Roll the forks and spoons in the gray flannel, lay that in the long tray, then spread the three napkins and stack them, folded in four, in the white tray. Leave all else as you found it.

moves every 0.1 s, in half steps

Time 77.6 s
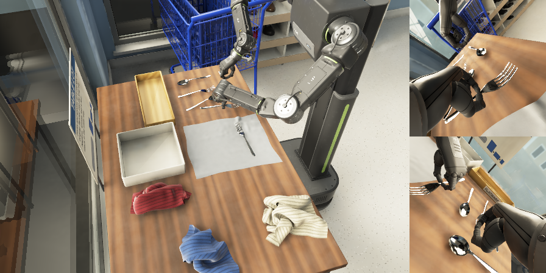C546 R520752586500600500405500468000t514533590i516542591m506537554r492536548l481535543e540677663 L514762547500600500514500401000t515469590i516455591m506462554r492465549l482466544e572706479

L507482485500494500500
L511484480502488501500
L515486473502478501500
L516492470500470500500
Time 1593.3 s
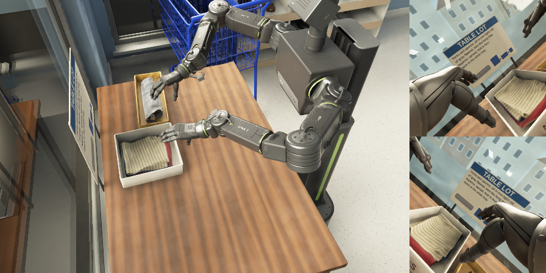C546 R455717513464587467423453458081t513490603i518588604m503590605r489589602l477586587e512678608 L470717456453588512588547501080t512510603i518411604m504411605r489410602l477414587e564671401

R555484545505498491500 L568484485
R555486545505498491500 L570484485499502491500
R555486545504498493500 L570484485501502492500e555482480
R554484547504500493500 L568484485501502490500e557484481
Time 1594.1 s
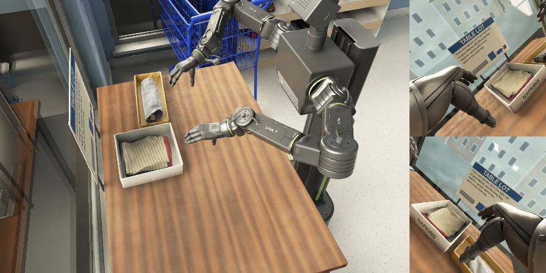C546 R472713528472592471420461455081t513490603i518589604m503590606r489590602l477586587e525675623 L493713450462592512592538500080t512510603i517411604m504411605r489410603l476412586e583667393

R549488542504498493500 L563486487501502492500
R544488538504498493500 L556488489e553524486
R533490528 L543492491500500494500
R523492520501500496500 L530494493
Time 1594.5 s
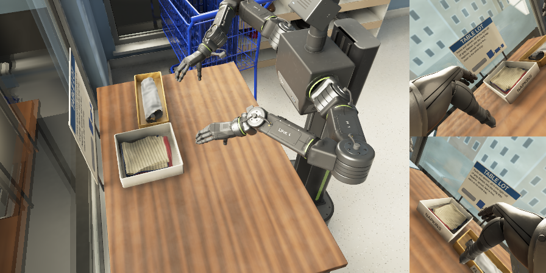C546 R479711534476593472419465454081t513490603i518589604m503590606r489590602l477586587e532676629 L501711448465593513594535499080t512510603i517411604m504411605r489410603l476412586e593670391

L516496497
R506498506
hold
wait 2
R503496499 L504496499
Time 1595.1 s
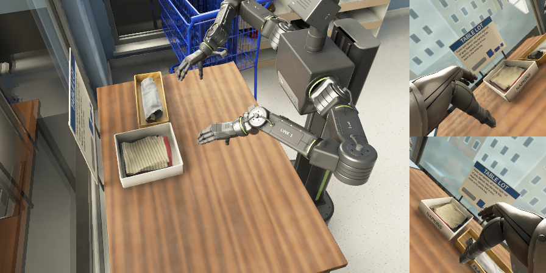C546 R480711535476593472418465454081t513490603i518589604m503590606r489590602l477586587e534676630 L503711448466593512594534499080t512510603i517411604m504411605r489410603l476412586e594671390

R503484499e499480497 L504486501e500486500
R502468501e499466497 L502470501e500472500
R502450501e499454497 L502450501e500456500
R502442501e498450499 L502442501e500450500
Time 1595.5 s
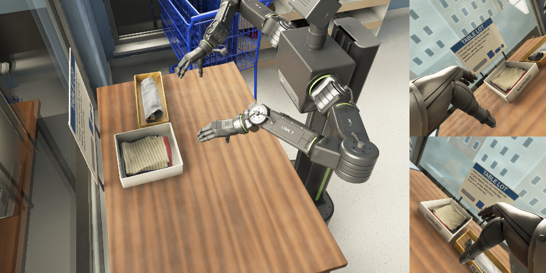C546 R480706535476593472418466454081t513490603i518589604m503590606r489590602l477586587e534672630 L503707448466593512594534499080t512510603i517411604m504411605r489410603l476412586e595667390

R502444501e498448499 L502442501e500448500
R502446501e498448499 L502446501e498450499
R502446501e498446499 L502446501e498446499
R502444501e498444499 L502444501e500444500
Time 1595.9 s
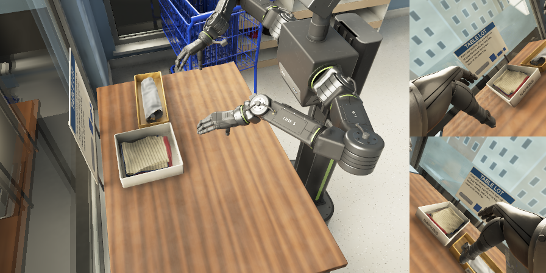C546 R480698535476593472418466454081t513490603i518589604m503590606r489590602l477586587e534663630 L503698448466593512594534499080t512510603i517411604m504411605r489410603l476412586e595659390

R502444501e498446499 L502444501e500444500
R504446501e498446499 L502446501e500446500
R502446501e498446499 L502444501e500446500
R502448501e498448499 L502448501e500448500
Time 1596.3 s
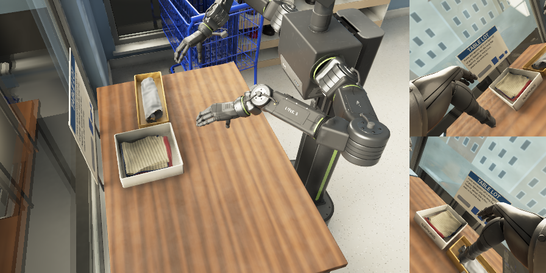C546 R480689535476593473418466454081t513490603i518589604m503590606r489590602l477586587e534654630 L503689448466593512594534499080t512510603i517411604m504411605r489410603l476412586e595650390

R502454501e498452499 L502454501e498452499
R502468501e496458499 L502468501e498460499
Le499474497
hold
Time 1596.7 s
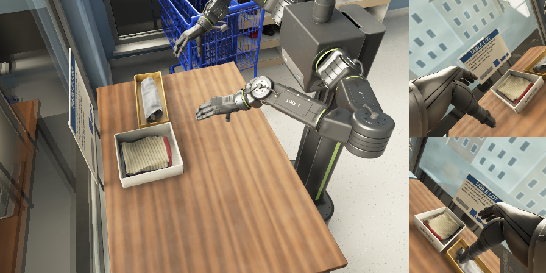C546 R480682535476593473418465454081t513490603i518589604m503590606r489590602l477586587e534647630 L503682448466593513594534499080t512510603i517411604m504411605r489410603l476412586e594643390

hold
hold
hold
hold
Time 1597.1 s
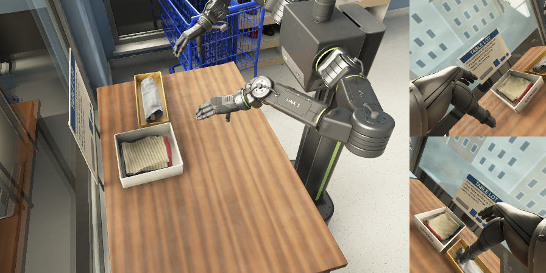C546 R480682535476593472418466454081t513490603i518589604m503590606r489590602l477586587e534647630 L503682448466593513594534499080t512510603i517411604m504411605r489410603l476412586e594642390

hold
hold
hold
hold
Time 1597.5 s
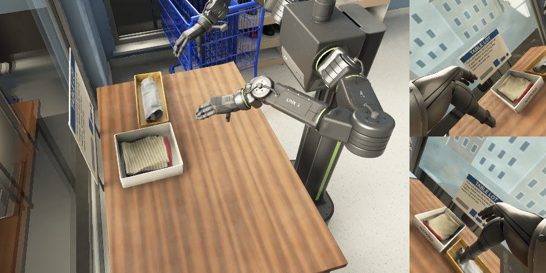C546 R480682535476593472418466454081t513490603i518589604m503590606r489590602l477586587e534647630 L503682448466593512594534499080t512510603i517411604m504411605r489410603l476412586e594642390

hold
hold
hold
hold
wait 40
done
